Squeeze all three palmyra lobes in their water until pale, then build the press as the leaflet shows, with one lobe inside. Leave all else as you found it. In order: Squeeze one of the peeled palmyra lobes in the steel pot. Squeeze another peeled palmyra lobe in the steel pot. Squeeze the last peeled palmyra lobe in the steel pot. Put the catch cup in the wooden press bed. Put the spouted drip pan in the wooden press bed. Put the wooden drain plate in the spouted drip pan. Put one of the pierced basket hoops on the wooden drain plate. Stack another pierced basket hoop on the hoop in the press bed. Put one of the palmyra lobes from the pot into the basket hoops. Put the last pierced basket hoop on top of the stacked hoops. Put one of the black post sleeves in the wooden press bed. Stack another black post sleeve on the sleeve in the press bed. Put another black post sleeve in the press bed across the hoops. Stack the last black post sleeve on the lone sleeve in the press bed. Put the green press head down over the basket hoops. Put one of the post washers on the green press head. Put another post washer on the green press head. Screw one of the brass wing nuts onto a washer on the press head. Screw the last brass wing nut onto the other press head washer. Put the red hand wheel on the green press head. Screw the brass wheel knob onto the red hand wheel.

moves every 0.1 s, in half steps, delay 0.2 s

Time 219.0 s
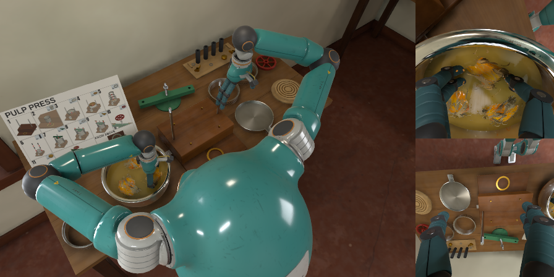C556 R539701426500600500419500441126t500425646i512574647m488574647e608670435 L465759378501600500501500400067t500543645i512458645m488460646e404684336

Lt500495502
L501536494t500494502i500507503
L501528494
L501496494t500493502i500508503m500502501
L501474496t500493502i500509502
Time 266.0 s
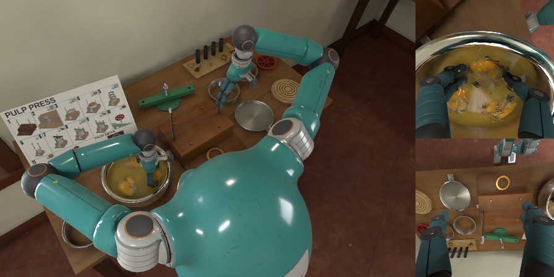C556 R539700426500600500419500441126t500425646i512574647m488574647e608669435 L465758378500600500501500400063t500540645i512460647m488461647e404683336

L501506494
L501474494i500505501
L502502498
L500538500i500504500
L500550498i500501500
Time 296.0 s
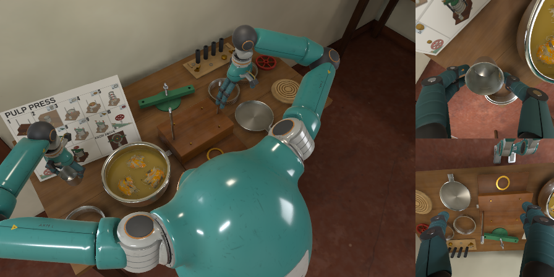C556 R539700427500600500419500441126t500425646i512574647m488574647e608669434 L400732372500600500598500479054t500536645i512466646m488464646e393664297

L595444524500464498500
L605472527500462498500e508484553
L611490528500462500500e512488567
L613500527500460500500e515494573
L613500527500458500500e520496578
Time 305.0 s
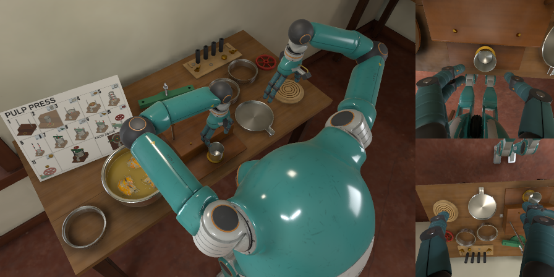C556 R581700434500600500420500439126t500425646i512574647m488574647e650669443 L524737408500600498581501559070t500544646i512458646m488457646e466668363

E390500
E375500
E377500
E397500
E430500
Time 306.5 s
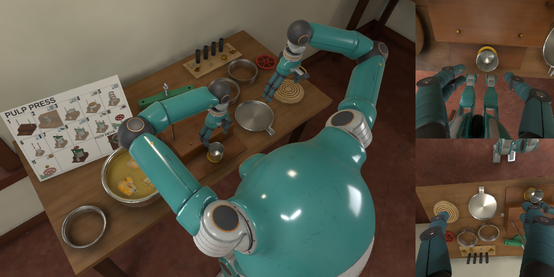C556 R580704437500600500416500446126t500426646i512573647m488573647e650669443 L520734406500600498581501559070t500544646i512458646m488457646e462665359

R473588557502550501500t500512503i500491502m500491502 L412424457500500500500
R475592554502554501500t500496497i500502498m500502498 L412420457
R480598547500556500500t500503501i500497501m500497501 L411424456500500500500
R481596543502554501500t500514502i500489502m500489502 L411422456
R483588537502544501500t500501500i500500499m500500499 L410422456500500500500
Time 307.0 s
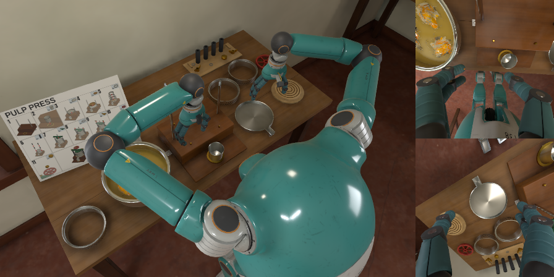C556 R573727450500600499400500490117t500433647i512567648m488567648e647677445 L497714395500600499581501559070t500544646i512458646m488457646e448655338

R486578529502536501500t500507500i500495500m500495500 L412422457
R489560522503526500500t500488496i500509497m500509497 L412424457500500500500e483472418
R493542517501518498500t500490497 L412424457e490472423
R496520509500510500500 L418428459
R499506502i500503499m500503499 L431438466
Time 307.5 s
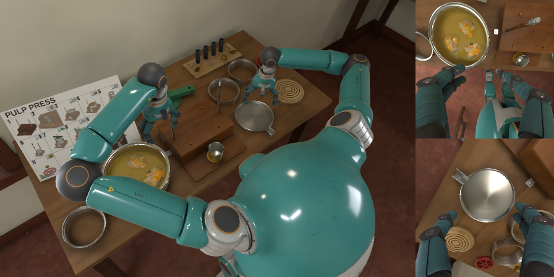C556 R569746458501600500402501521115t500434647i512566648m488566648e643687446 L473693383500600500581500559070t500544646i512458646m488457646e443648316

L445454474
L461468481502500501500
L480482490
hold
hold
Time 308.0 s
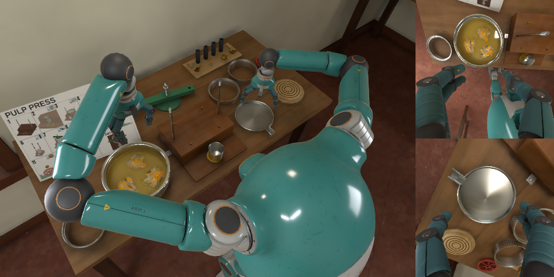C556 R569746458500600500402500522123t500430646i512569647m488569647e643687446 L460681377500600501581499559070t500544646i512458646m488457646e442645307

hold
hold
R496524502
R495552504
R495576504
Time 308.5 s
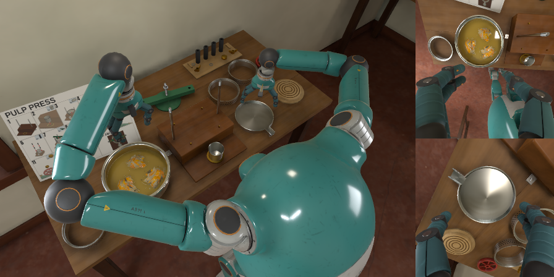C556 R569748458500600500402500522123t500429646i512569647m488569647e643688446 L460681377500600501581500559070t500544646i512458646m488457646e442645307

R495584504502502501500
R497574500
R500556500
R500542500
R500532500
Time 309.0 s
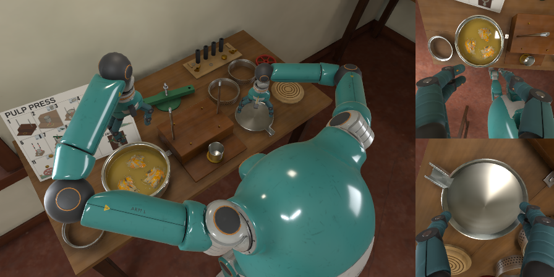C556 R568767459500600500403500523123t500430646i512569647m488569647e641698444 L460681377500600501581500559070t500544646i512458646m488457646e442645307

R499516502
R500506500
hold
hold
Rt500493499i500506499m500506499
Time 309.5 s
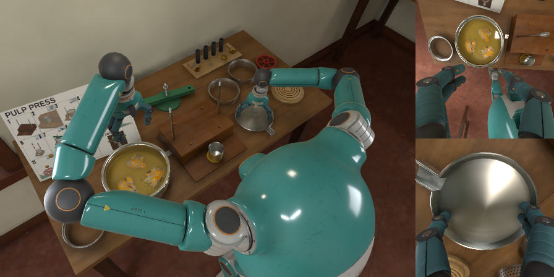C556 R568771459500600500403499523123t500430646i512569647m488569647e640700444 L460681377500600501581500559070t500544646i512458646m488457646e442645307

Rt500491497i500509497m500509497
Rt500491497i500509497m500509497
Rt500491496i500509497m500509497
Rt500493497i500509497m500508497
Ri500511496m500510496
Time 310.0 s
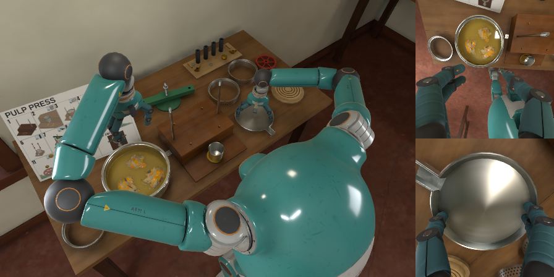C556 R568771459500600500403500523126t500424644i512575646m488576645e640700444 L460681377500600501581500559070t500544646i512458646m488457646e442645307

Rt500490495i500516492m500514493
Rt500488494i500519489m500518490
Rt500486492i500516490m500519488
Rt500482490i500514492
hold
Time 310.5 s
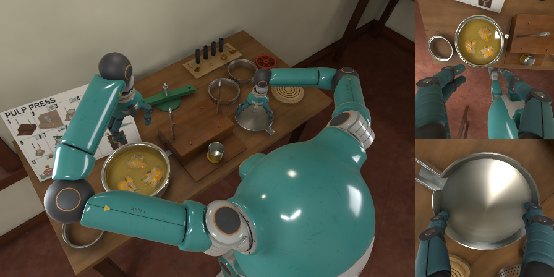C556 R568771459501600500403501523126t500426646i512578645m488578645e640700444 L460681377500600501581500559070t500544646i512458646m488457646e442645307

hold
R500474500
R500442500
R499406502
R496388495
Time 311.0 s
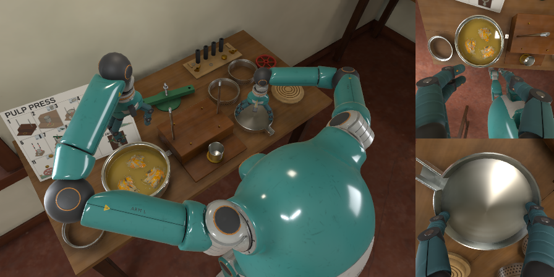C556 R568766459500600500403500523126t500427645i512579645m488579644e641697444 L460681377500600501581500559070t500544646i512458646m488457646e442645307

R483390473
R468410446e475468514
R451448422e455492517
R437480404
R434498394
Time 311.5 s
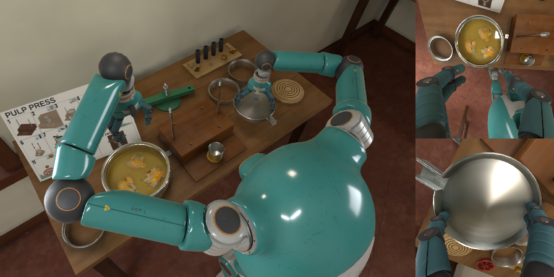C556 R562742449500600501403499523126t500427645i512579645m488579644e637688448 L460681377500600501581500559070t500544646i512458646m488457646e442645307

R431498394
R426500398e395520507
R416498408e386502503
R402498435497502500500e379498495
R388498467e384500486
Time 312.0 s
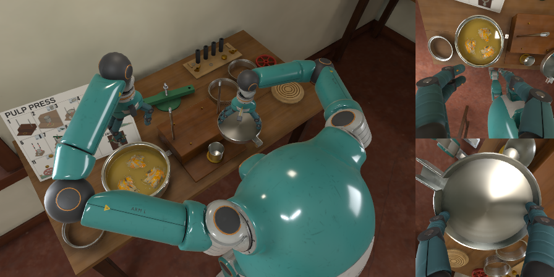C556 R543742421500600501403500523126t500427645i512579645m488579644e610694450 L460681377500600501581500559070t500544646i512458646m488457646e442645307

R389500512
R396496550
R413500567
R426500567
R444498553
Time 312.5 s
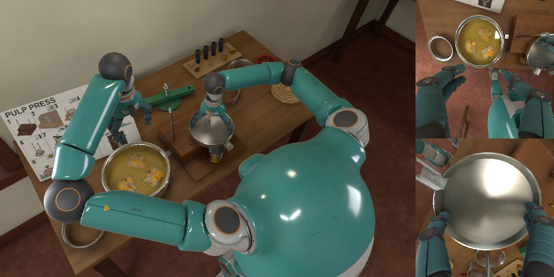C556 R514742426501600500403501524126t500427645i512579645m488579644e586693446 L460681377500600501581500559070t500544646i512458646m488457646e442645307

R460498537
R480498520
hold
hold
R502500501
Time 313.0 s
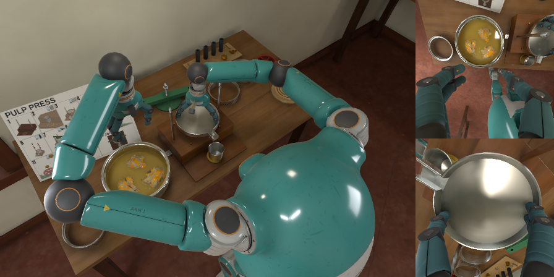C556 R505741434500600500403500524126t500427645i512579645m488579644e579691443 L460681377500600501581500559070t500544646i512458646m488457646e442645307

hold
hold
R500498500 E498492
E490471
E482448
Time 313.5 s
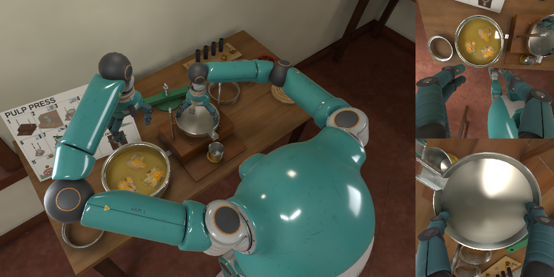C556 R505742434500600500403500524126t500427645i512579645m488579644e579691443 L460681377500600501581500559070t500544646i512458646m488457646e442645307

E477437
E482449
hold
hold
hold
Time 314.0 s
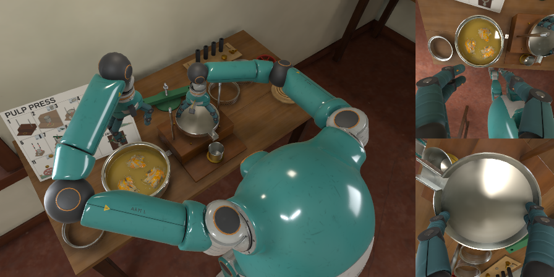C556 R505742434500600500403500524126t500427645i512579645m488579644e579691443 L460681377500600501581500559070t500544646i512458646m488457646e442645307

hold
hold
hold
R497512498
R493526496498498499500
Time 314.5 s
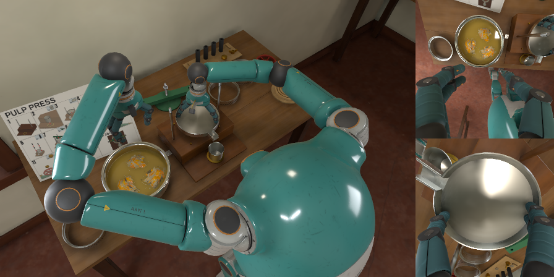C556 R505742434500600500403500524126t500427645i512579645m488579644e579691443 L460681377500600501581500559070t500544646i512458646m488457646e442645307

R493532496
R498526499
R500514500
R500504500
hold
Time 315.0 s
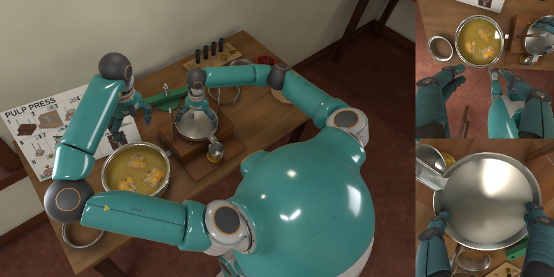C556 R504748433500600500403500523126t500427645i512579645m488579644e578695442 L460681377500600501581500559070t500544646i512458646m488457646e442646307

hold
R500500500
R501504498500498500500
R499508497
R498508499
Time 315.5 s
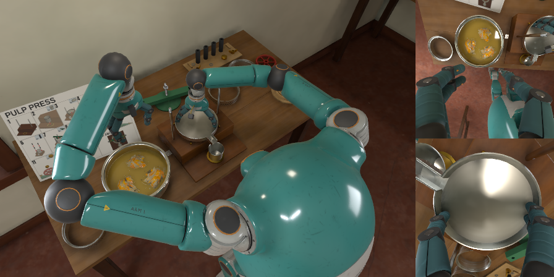C556 R504749433500600500403500522126t500427645i512579645m488579644e578695442 L460681377500600501581500559070t500544646i512458646m488457646e442645307

R500508500
R502508501
R500508500
R500508500
R500508500
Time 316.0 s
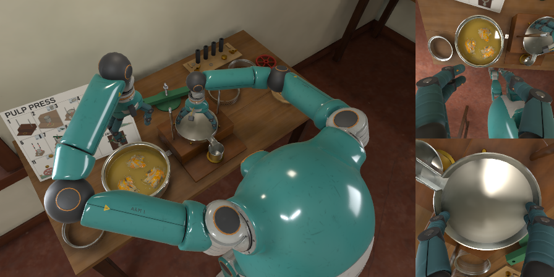C556 R504751433500600500402500522126t500427645i512578645m488579644e578696442 L460681377500600501581500559070t500544646i512458646m488457646e442645307

R500498500
hold
hold
hold
hold
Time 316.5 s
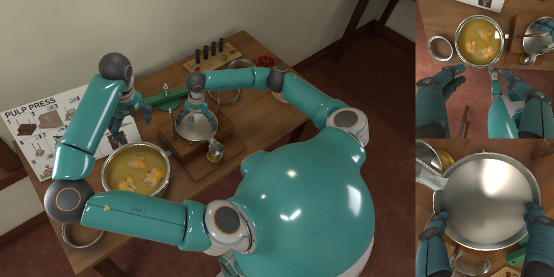C556 R504752433501600500402501522126t500427645i512578645m488579644e578696442 L460681377500600501581500559070t500544646i512458646m488457646e442646307

hold
Rt500501501i500495502m500493503
Rt500508503i500489504m500487505
R500496500t500517504i500483505m500481506
R500500500t500524505i500480506m500479506
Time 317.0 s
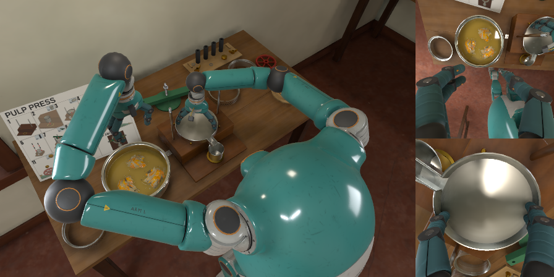C556 R504751433500600500402500522126t500427646i512575646m488575645e578696442 L460681377500600501581500559070t500544646i512458646m488457646e442645307

Rt500519503m500485504
R500502500t500492498i500506498m500505498
Rt500494498i500504498m500504498
Rt500498499i500501499m500501499
Rt500501500i500498499m500500499
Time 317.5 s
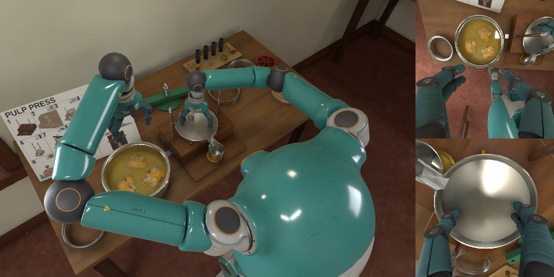C556 R504751433500600500402500522108t500438649i512564650m488562649e578696442 L460682377500600501581500559070t500544646i512458646m488457646e442646307

R500500500t500498499i500500499m500502499
R500484500t500494498i500503498m500504499
R500456500t500493498m500505499
R500428500t500492498i500506498m500506499
R501412498t500493499i500505499m500505499
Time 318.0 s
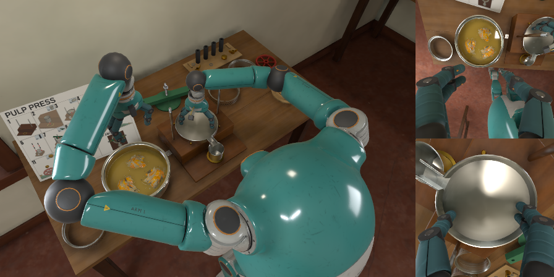C556 R504747433500600500402500522112t500436647i512565648m488565648e578694442 L460681377500600501581500559070t500544646i512458646m488457646e442646307

R501414498t500495499i500504499
R500430500t500498499m500502499e495454504
R500458500e496462502
R500480500e499480502
hold
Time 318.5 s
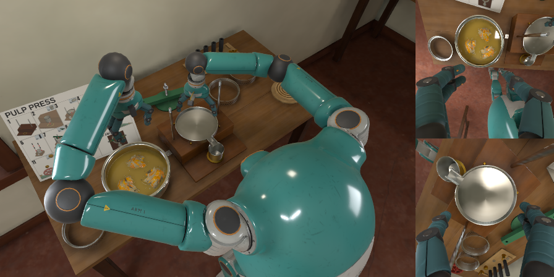C556 R504728433500600500402500522124t500429646i512570647m488570647e577683444 L460681377500600501581500559070t500544646i512458646m488457646e442645307

hold
hold
R509482508495504501500t500510500i500492500m500491500e514482508 Lt500492500i500509500m500509500
R524464519491508504500t500513500i500488500m500488500e532466517 Lt500499500i500501500m500501500
R540448534485516505500t500512500i500488500m500488500e551468524 Lt500495500i500504500m500504500
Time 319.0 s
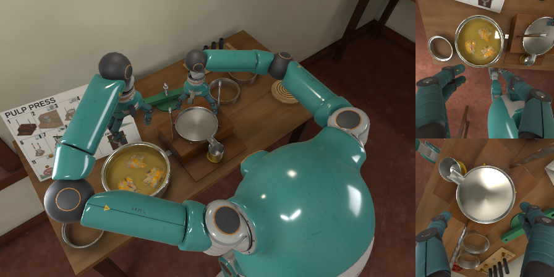C556 R505726434500600498403501523121t500431645i512568647m488568647e578681444 L460681377500600501581500559068t500543646i512458647m488458646e442645307

R555444545478522505500t500508500i500489500m500489500e564482525 Lt500495500i500505500m500505500
R571464557474526505500i500489500m500488500e581498525 Lt500495500i500505500m500505500
R577486563474526505500t500504500i500488500m500488500 Lt500495500i500505500m500505500
R574500559474524505500t500505500i500489500m500488500 Lt500498500i500501500m500501500
R565502551475522503500t500507500i500488500m500488500 Lt500496500i500503500m500503500
